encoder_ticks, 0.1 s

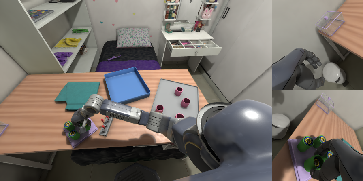R joints 0 38 -52 82 33 -68 -6, 464 120 73, 2 1 -100, 50 87 2, 34, tips 15 21 124, 24 70 125, 6 71 125, -10 43 56, -22 42 51. L joints 85 26 -44 118 10 -100 19, 342 495 166, 0 0 -100, -61 -80 0, 29, tips 14 -25 124, 24 -69 125, 6 -69 125, -10 -40 66, -21 -39 60. Torso joints 656. Base. Head -26 49. Camera 103 -33 665, 59 -29 -75, -44 -90 0
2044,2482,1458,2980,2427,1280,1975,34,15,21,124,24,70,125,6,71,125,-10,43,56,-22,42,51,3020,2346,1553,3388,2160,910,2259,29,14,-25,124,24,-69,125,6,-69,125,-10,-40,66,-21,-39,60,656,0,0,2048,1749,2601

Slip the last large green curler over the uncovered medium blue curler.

2047,2467,1454,2969,2417,1304,1965,19,15,26,123,23,68,125,6,69,125,-10,43,56,-21,42,51,3020,2346,1553,3388,2160,910,2259,29,14,-25,124,24,-69,125,6,-69,125,-10,-40,66,-21,-39,60,656,0,0,2048,1750,2601
